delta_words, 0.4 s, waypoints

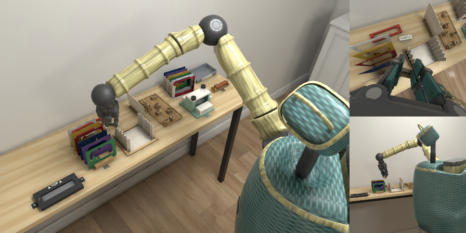R -210 982 1027, 0 91 42, 100 -1 2, 25. Base. Camera 1179, 4 68 73, 100 -6 0

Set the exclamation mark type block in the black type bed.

R left 106 near 126 cw 24 tipleft 1 close 5
